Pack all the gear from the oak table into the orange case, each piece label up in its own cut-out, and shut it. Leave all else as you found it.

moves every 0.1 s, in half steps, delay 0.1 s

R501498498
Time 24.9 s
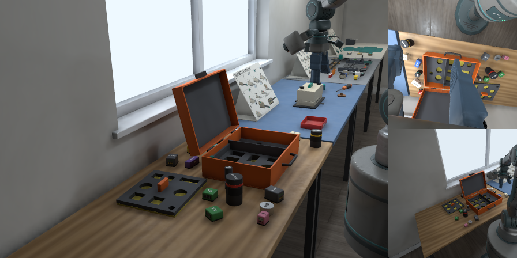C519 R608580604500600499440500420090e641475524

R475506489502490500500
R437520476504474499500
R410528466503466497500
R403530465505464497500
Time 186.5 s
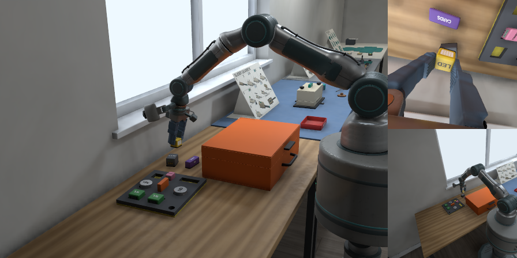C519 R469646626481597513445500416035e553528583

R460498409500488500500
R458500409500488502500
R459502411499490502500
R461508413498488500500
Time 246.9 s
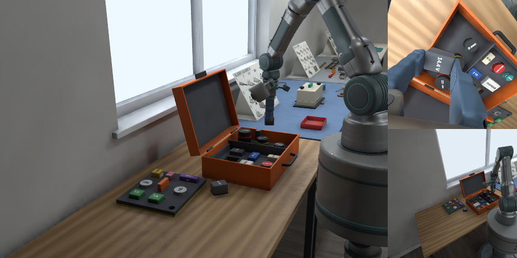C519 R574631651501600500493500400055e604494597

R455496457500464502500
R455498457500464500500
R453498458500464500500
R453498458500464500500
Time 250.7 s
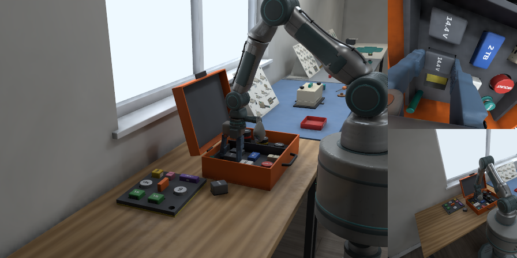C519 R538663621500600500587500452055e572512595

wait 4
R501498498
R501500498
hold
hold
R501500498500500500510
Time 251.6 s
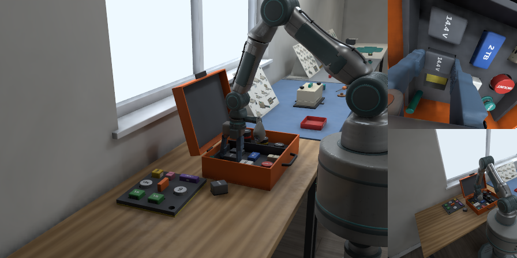C519 R538663621500600500587500451055e571512595

R501500498500500500504
R501494498
R500482498
R503452495500494500500
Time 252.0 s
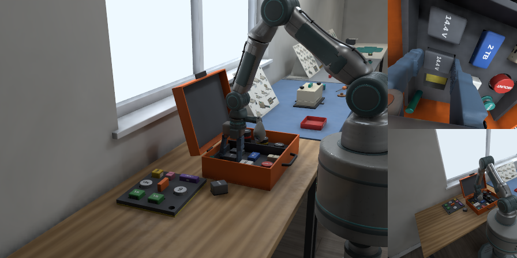C519 R538662621501600500587499451059e572511594

R503416493496482499500
R496410474491474498500
R485428444489468498500
R476456415489464498510
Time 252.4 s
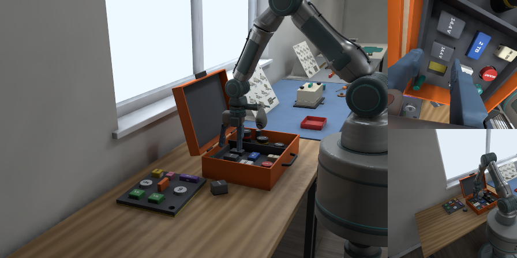C519 R538646617501600496593497465059e579501586

R470480400487464499500
R469496394488464501500
R469500394486464501500
R471500394486466503500
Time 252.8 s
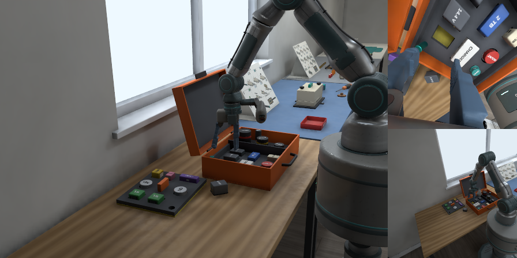C519 R531643595504599488600495492069e575499576

R471500394486466503500
R473516404486464503500
R478548423485464506500
R486554450487474505500
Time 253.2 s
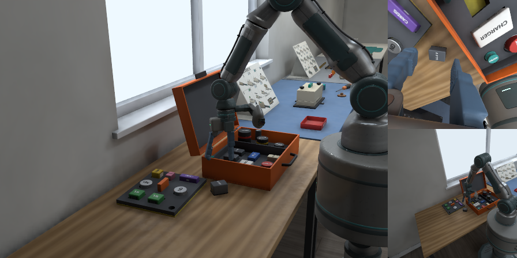C519 R525646574506598481598497519069e567503569

R495528479
hold
hold
R504498501500500500500
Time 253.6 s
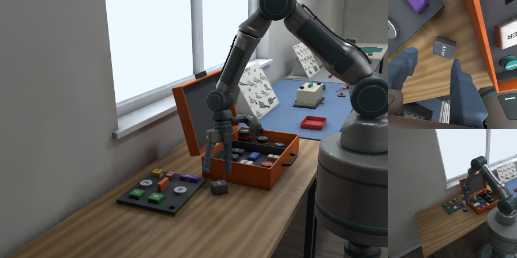C519 R523651570507597477596500527069e564506569

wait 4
R502498501
hold
hold
hold
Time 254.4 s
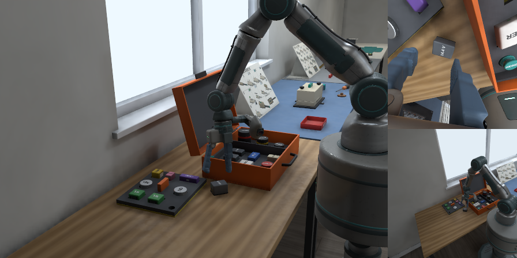C519 R523651570507597477596500527069e564506569

R505526497
R505552495
R503554495
R502540500
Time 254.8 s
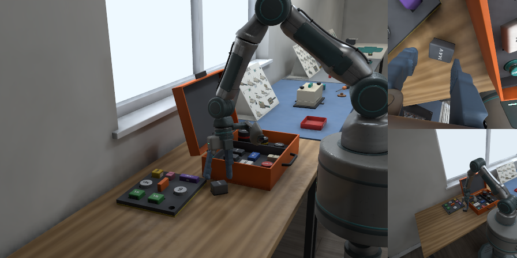C519 R524660569507597477596499527069e559512570

R504526499
R502516500
R502506500
hold
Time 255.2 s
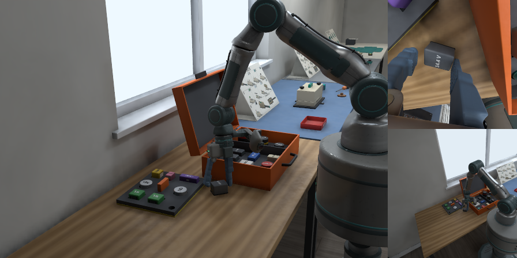C519 R524665569507597477596500527069e557515571

R504498501
R502498501500500500460
R502498501500500500460
R502498500500500500460
hold
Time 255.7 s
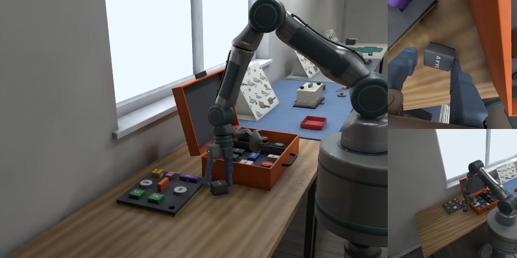C519 R524665569507597477596500527065e557515571

R504498499500500502460
R504498499500500502490
R502498501500500500490
R500498502500500500490
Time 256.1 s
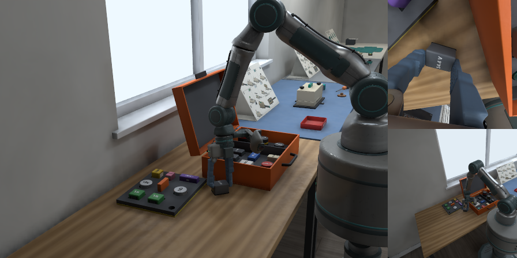C519 R524665569506597477596500527055e557515571

hold
hold
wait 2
R502456501500510500500
R503414505500522500500
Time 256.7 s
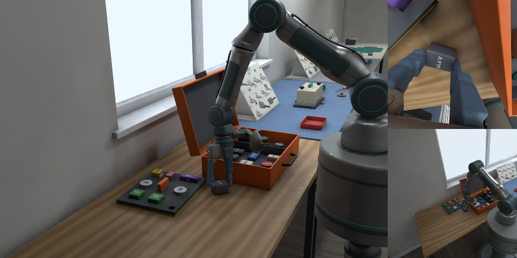C519 R524664569507597477597500526055e559512571

R508398515502530501500
R508408527502534500500
R509420545500536500500
R511436563500534500500
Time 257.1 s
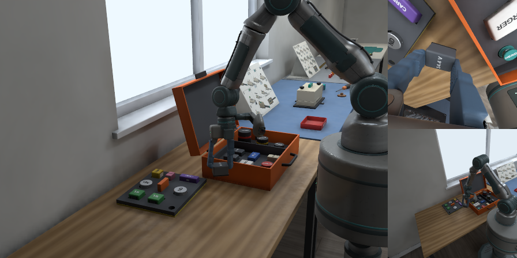C519 R524644573501598478600500503055e573499570

R516458578500534500500
R518478586500534500500
R518496592500536500500
R517510590500536500500
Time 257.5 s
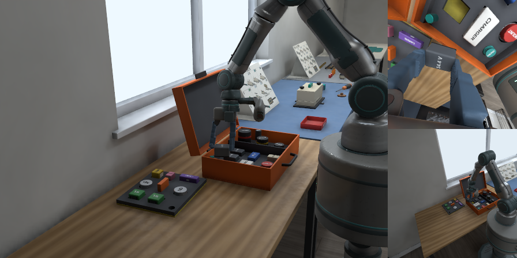C519 R527637591495597478597500476055e580497579

R516534576498534500500
R514548558500532502500
R507534531500520502500
R504510509
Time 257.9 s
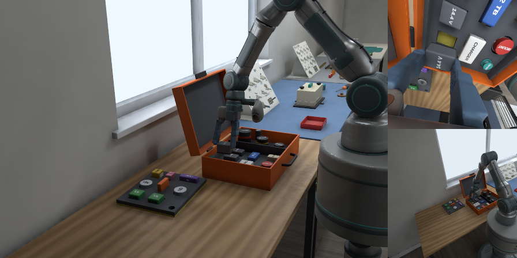C519 R530645606489597478588499453055e579502588

R501498498502500500500
hold
hold
hold
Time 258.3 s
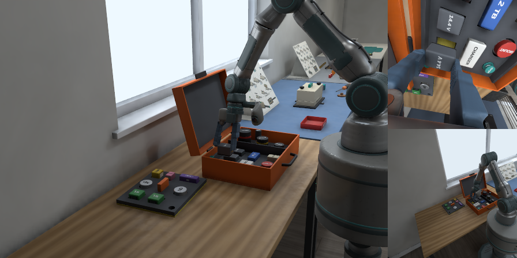C519 R530645607489597479588499452055e579502588

hold
hold
R501496498
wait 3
R499522496
R499546494
